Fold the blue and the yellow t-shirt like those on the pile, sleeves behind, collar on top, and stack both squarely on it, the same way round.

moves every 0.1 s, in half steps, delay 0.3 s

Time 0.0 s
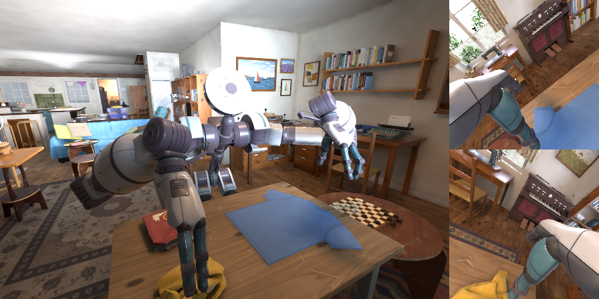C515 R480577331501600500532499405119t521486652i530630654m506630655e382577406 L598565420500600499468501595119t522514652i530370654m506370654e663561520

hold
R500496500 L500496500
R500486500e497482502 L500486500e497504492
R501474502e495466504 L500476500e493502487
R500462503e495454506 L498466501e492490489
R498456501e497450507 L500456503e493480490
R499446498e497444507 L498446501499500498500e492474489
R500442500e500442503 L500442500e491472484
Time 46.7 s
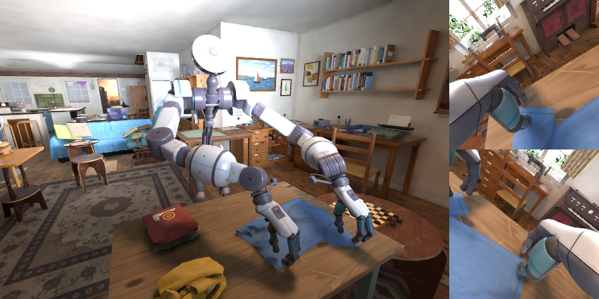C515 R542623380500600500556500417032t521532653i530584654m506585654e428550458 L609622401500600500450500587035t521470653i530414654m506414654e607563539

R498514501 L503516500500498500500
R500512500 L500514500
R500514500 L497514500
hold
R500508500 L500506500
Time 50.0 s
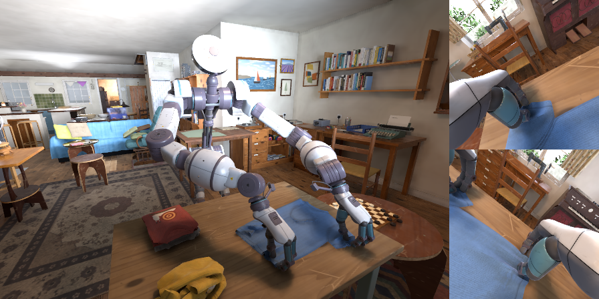C515 R540628381500600500556500417021t521537653i530579655m506578654e427552459 L611628402500600500444500583005t522451650i530427652m506424653e606565539

Rt501512496i500493497 L499502498t500502501i501500500m500500501
Rt500504499i500497499m500499500 Lt500504502i500499501m500499501
Rt500505499i500496499 Lm500500501
Rm500499500 Lt500504502i500499501
Rt501512496i500490497m500496499 L500502500t500496499i500504499m500502500
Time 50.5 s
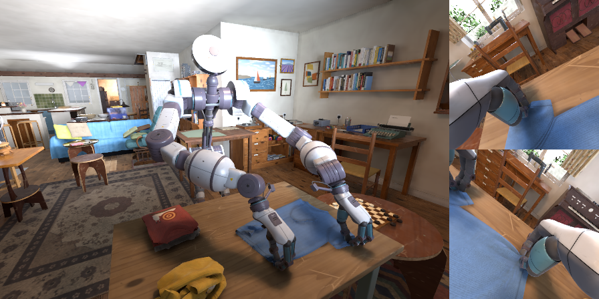C515 R540629381500600500556500417000t522552650i530571652m506572652e427552459 L611628402500600500444500583000t522447650i530429652m506427653e606565539

R501504502 L498502501t501493498i500506498m500503499
Rt503521491i499484494m500493498 Lt502484494i500511496m500506498
R500504503 Li500510496
Rt503522490i499482493m500494498 L501502502t502483493i500512495m500506498
Rt504524489i500480493m500494498 Lt503480491i499515494m501506498
Lt503481491
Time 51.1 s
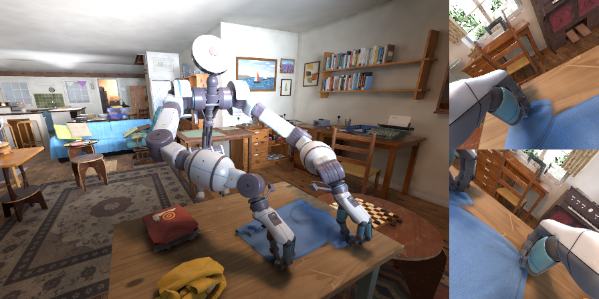C515 R540628381500600500556500417000t522553650i529572653m506569652e427552459 L611628402500600500444500583000t522444649i530431652m506431652e606565539

Rt504525488i501480492m501494497 Lt503480490i499516493m501507497
Rt504527488i500479491m501493497 L500502500t504478489i500518493m500508497
hold
hold
Ri499478491 L500502500t504477489i498518492m501508496
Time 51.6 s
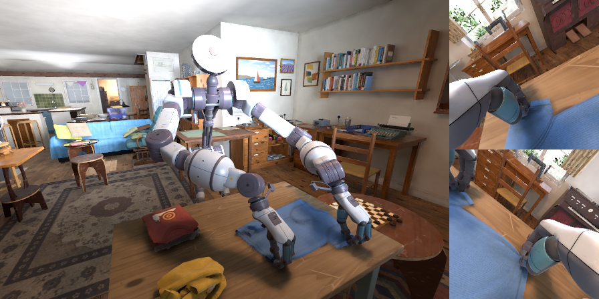C515 R540628381500600500556500417000t522554650i531571654m506567652e426552459 L611628402500600500444500583000t522443649i529431653m506431653e606565540

Rt504527487 Lm501508496
R500506500m500492497
Lt504476488
Ri498477490
hold
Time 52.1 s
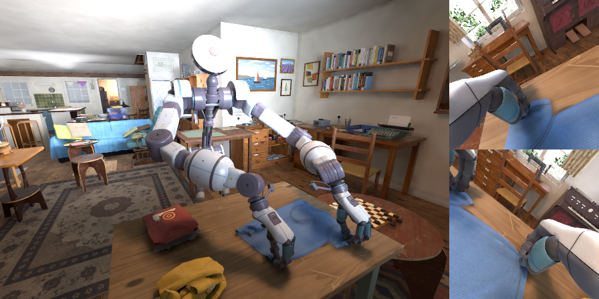C515 R540628381500600500556500417000t523554651i531571654m506567652e426552459 L611628402500600500444500583000t521443649i529432653m506432653e606565540

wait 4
L502504499
hold
hold
R501498502500504500500 L498484501500502500500
R501488502500506500500 L496464505502506499500e516482505
R500482500 L496452508e521478509
R498478501t503528486 L492452513500502500500e520482510
R498482504 L487460519
